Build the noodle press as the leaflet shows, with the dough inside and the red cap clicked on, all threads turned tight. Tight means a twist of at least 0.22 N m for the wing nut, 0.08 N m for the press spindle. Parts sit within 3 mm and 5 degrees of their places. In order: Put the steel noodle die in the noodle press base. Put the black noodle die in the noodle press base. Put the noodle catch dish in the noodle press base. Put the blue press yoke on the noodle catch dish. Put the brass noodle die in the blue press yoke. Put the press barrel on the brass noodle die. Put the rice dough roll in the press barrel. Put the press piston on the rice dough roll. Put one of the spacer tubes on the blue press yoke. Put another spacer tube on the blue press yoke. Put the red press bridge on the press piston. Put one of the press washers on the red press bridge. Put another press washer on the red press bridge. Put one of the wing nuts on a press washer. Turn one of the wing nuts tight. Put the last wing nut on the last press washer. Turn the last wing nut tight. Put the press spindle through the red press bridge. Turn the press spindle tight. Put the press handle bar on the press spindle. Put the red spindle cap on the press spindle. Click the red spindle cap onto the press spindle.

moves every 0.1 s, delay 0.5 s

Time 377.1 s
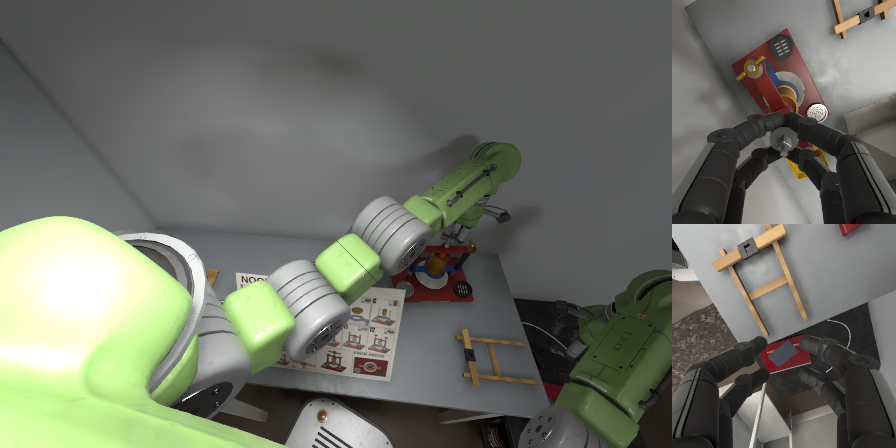C550 R637661291500600500548500588031t518476647i518523647m482523647r482477646e580614241 L583644357500600500431500428000t519506645i518494645m482494645r482505646e522581308 E528550

L497498499500557500500
L497498499501557500500
L497499499501557500500i500524487
L497498499500557500500
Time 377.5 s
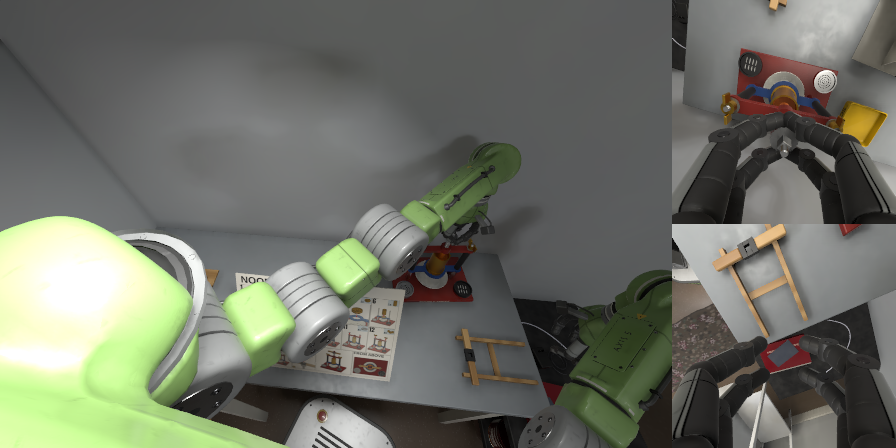C550 R637661291500600500548500588031t518476647i518523647m482523647r482477646e579614241 L583644357500600500400500501000t520505645i518494645m482495645r482505646e522585308 E528550

L497498499500557500500
L497499499500557500500r500475485
L497499499500557500500
L497499499500556500500
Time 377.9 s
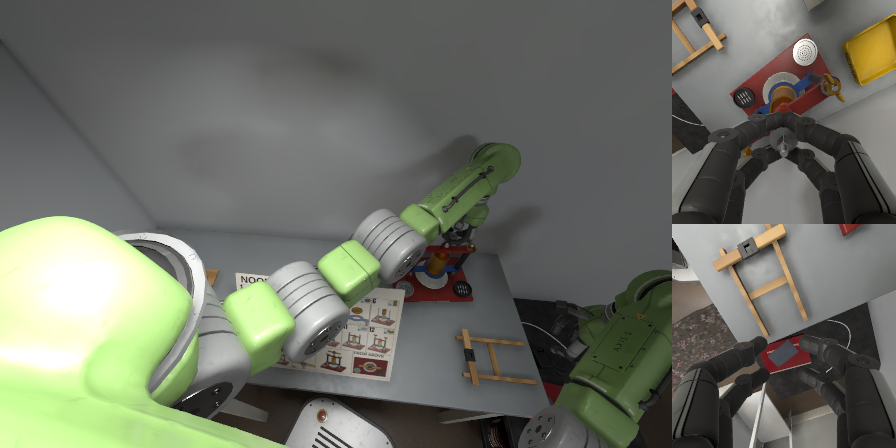C550 R637661291500600500548500588031t518476647i518523647m482523647r482477646e579614241 L583644357500600500434500575000t520505645i518494645m482494645r482505646e522588308 E528550

L497499499500547499500
L497498500500538499500
L497498500500533500500
L497498499501532500500
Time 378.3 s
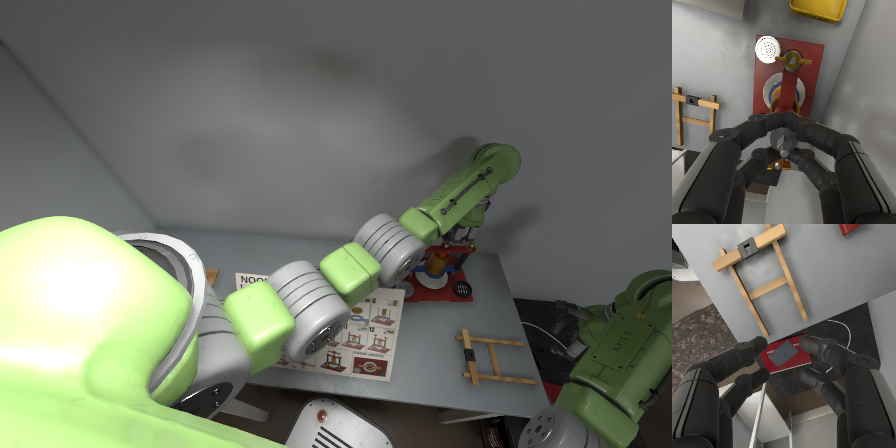C550 R637661291500600500548500588031t518476647i518523647m482523647r482477646e579614241 L583644357500600500509500600000t520505645i518494645m482495645r482505646e522590309 E528550

L497498499501532500500
L497498500500532500500t499486493
L498498500500532500500
L498498500500530499500
